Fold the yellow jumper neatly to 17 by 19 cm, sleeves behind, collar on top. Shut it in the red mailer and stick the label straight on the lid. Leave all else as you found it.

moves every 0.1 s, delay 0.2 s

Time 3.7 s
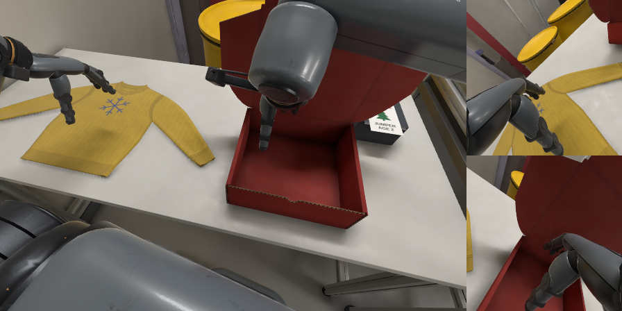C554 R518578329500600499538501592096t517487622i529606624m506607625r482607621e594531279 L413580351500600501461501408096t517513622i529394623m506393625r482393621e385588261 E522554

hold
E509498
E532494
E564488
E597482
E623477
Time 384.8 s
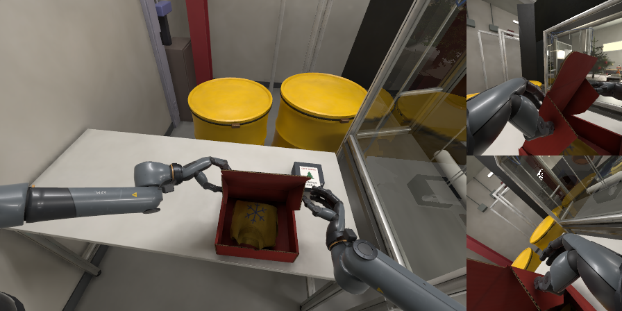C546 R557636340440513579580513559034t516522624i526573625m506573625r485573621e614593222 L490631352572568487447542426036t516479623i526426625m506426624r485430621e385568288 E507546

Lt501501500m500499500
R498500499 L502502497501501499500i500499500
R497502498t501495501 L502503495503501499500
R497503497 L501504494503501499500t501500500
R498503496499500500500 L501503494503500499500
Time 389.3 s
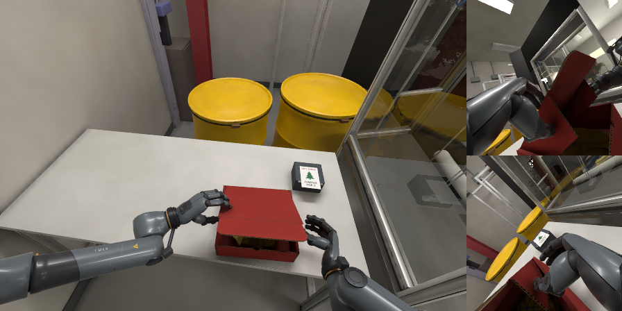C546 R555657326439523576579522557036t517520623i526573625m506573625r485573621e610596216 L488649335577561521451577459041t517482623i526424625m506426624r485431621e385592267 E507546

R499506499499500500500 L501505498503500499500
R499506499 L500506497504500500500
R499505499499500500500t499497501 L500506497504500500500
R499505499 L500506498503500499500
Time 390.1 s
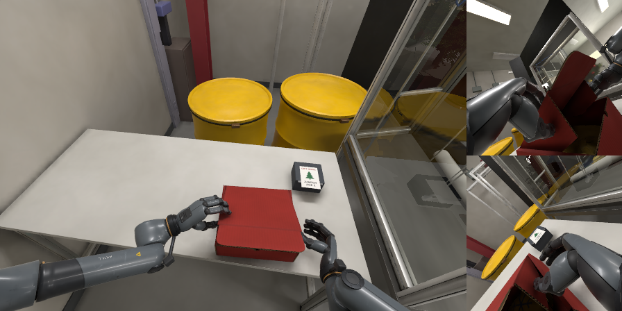C546 R555662325439525575579524556036t516520624i526573625m506573625r485573621e609598216 L488654333578557527452581467041t516482623i526424625m506426624r485431621e387596266 E507546

Rt500497500
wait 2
R502499500502499498500
R505498501504497495500 L500500500
R506495501505495493500 L499500500
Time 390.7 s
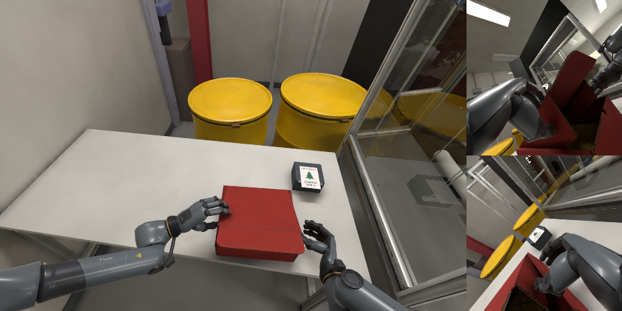C546 R555662325439526575579524556036t516520624i526573625m506573625r485573621e609598216 L488654333578557527452581468041t516482623i526424625m506426624r485431621e387596266 E507546

R507492500505494492500t501497500 L499500501
R507490499505494491500 L499500501
R507488499506494491500i500501500m500501500r500501500e508489500 L499500500
R507486499507494491500t500501500 L499500500
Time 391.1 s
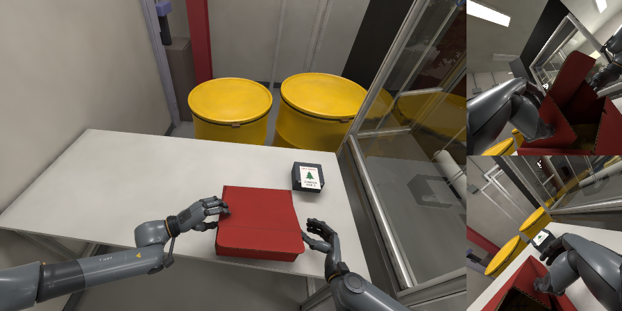C546 R557659325436527572577511563037t517519624i526573625m506573625r485573621e611595215 L488654333578557527452581468041t517482623i526424625m506426624r485431621e387595266 E507546

R507483499507494490500t499500500i500503500m500503500r500503500
R504481498507493490500t499500500
R502479498507493490500t500499500
R499477498507492489500t500498500i500503500m500503500r500503500
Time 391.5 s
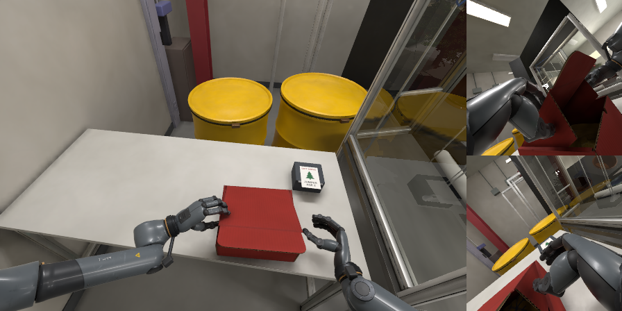C546 R560653324434530569571494571040t517518624i526575625m506575625r485575621e615589215 L487654333578557527452581468041t517482623i526424625m506426624r485431621e387595266 E507546

R496475498508492489500i500502500m500501500r500501500
R491475496508492489500t500496500i500504500m500504500r500504500
R487476495508492488500t500498500i500501500m500501500r500501500
R483476496508492488500t500495500i500504500m500505500r500505500
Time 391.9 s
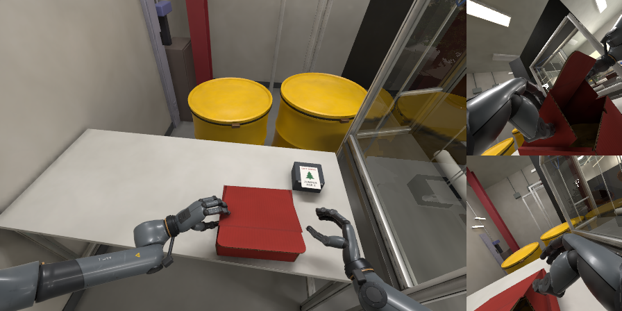C546 R559643323431534564559475577044t516516624i526577625m506577625r485577621e618582214 L487654333578557527452581468041t517482623i526424625m506426624r485431621e387595266 E507546

R480477496508491488500t500499500i500501500m500501500r500501500
R476479495508491488500t500495500i501505500m500505500r500505500
R472481494508491488500t500499500i500502500m500501500r500501500
R469483493509491488500t500494500i501506500m500505500r499506500
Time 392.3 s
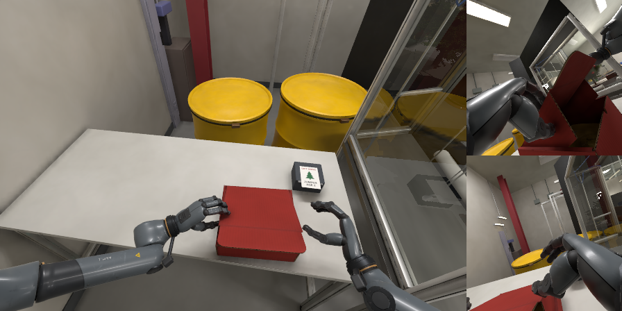C546 R551633321430540560543456579051t516513624i527580625m506581625r484581621e620577215 L487654333578557527452581468041t517482623i526424625m506426624r485431621e387595266 E507546

R467486493509491488500t501498500i500501500m500501500r500502500
R466488493508492488500t501494500i501505500m500506500r499506500
R465489494508492488500t500498500i500502500m500502500r500502500
R465492494508491488500t500494500i501506500m500506500r500505500
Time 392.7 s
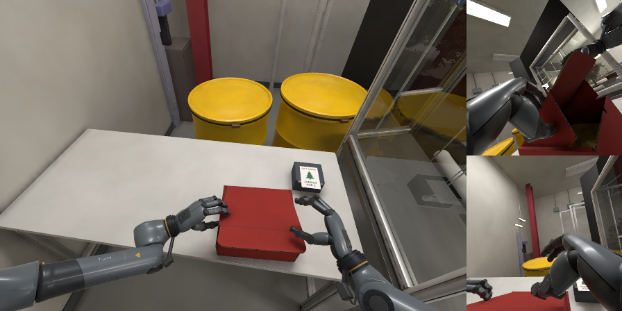C546 R537626318431545556523440577059t517509624i527585625m506584625r484585621e620579217 L487654333578557527452581468041t517482623i526424625m506426624r485431621e387595266 E507546

R465495494507491489500t500498500i500502500m500502500r500502500
R467496494507491489500t500494500i501505500m500506500r500505500
R468497495508492489500t500497500i500502500m500503500r500503500
R471499495508492489500t500495500i501505500m500505500r500505500
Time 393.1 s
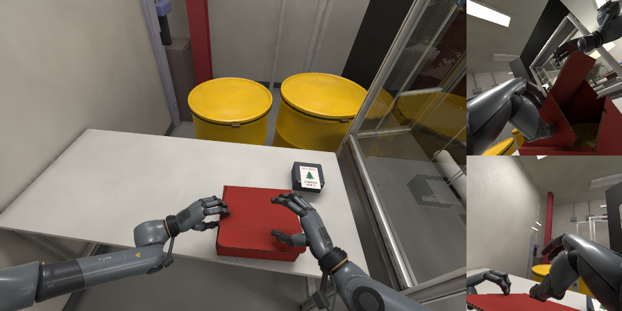C546 R522623315433551553502430571068t517504624i527589625m506589625r484589621e618585221 L487654333578557527452581468041t517482623i526424625m506426624r485431621e387595266 E507546

R473499495507492489500
R476500496506492489500t500495500i500505500m500505500r500505500
R479501497506493489500t500497500m500503500r500503500
R482502497506493490500t500496500i500504500m500505500r500504500
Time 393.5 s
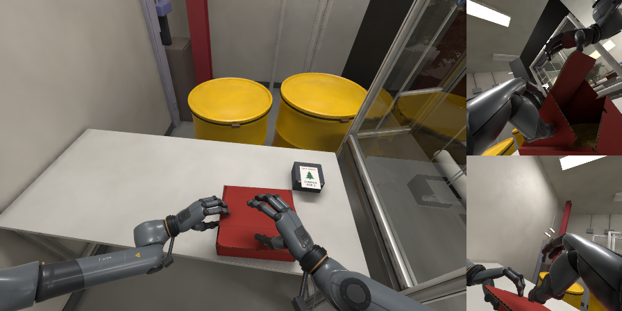C546 R510623313435556552482423562078t517499624i528594625m506594625r483594621e617588229 L487654333578557527452581468041t517482623i526424625m506426624r485431621e387595266 E507546

R485502497506493491500m500503500
R487503497506493491500t500496500i500504500m500504500r500504500
R489503498505494492500m500503500
R492503498505495493500
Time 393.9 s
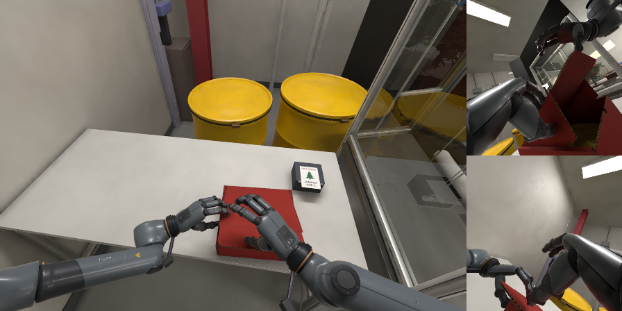C546 R502624312439561551465422551088t517495624i528599625m506599625r483599621e617588237 L487654333578557527452581468041t517482623i526424625m506426624r485431621e387595266 E507546

R494503498504495493500
R496503498503496495500
R498503499
hold
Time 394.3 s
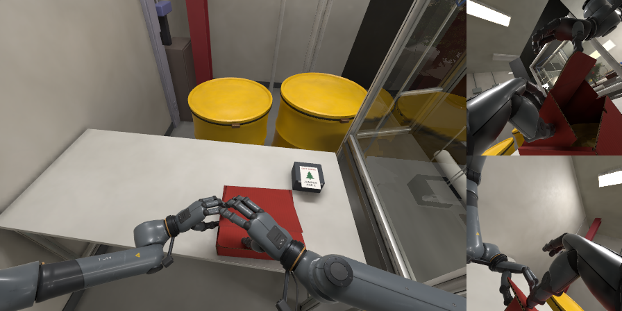C546 R499626311442564551453423543092t516493624i529601625m506602625r483601622e617586243 L487654333578557527452581468041t517482623i526424625m506426624r485431621e387595266 E507546

Rt501499500 Lt500501500i500499500m500497500r499493500
Lr499492500
Rt501498500
L500500500t500502500i500498500m500498500r500496500
